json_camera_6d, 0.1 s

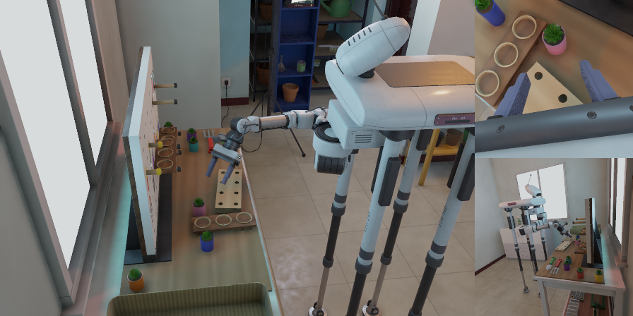R -81 75 1677, -42 91 -3, -78 -35 51, 69. Base. Camera 1116, 0 -83 -55
{"arm": {"position": [-0.081, 0.075, 1.677], "rotation": [-0.458, -0.235, -0.857, -0.785, -0.345, 0.514], "gripper": 0.069}, "base": [0.000, 0.000, 0.000]}

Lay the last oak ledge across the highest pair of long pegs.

{"arm": {"position": [-0.065, 0.116, 1.641], "rotation": [-0.363, -0.200, -0.910, -0.870, -0.276, 0.408], "gripper": 0.069}, "base": [0.000, 0.000, 0.000]}
